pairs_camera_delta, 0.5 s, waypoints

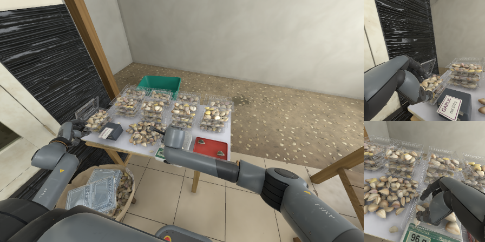R -89 88 714, -44 54 72, 36 -63 69, 17, tips 17 23 124, 26 69 125, 6 44 75, -13 41 67. L -486 36 681, 18 0 98, 55 83 -10, 32, tips 17 -22 124, 26 -70 125, 6 -71 125, -15 -71 121. Base. Head 16 46. Camera 661, 0 -70 -72

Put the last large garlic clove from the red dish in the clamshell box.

R: position x=+87 y=+11 z=-36 rotation rx=-0.7 ry=+4.1 rz=-0.1 grip=-1 thumb thumb_x=+0 thumb_y=+0 thumb_z=+0 index index_x=+0 index_y=+0 index_z=+0 middle middle_x=+0 middle_y=+0 middle_z=+0 ring ring_x=+0 ring_y=+0 ring_z=+0 | L: position x=+0 y=+0 z=+0 thumb thumb_x=+0 thumb_y=+1 thumb_z=+0 index index_x=+0 index_y=+0 index_z=+0 middle middle_x=+0 middle_y=-1 middle_z=+0 ring ring_x=+0 ring_y=+0 ring_z=+0 | head pan=-0.1 tilt=+0.0
